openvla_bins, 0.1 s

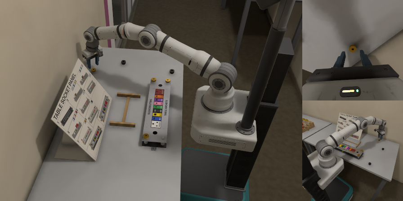R -350 -216 1837, -11 66 75, -73 46 -51, 46. Base. Camera 1145, 1 -73 -68

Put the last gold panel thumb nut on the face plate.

128 128 128 128 128 128 105 128 128 128
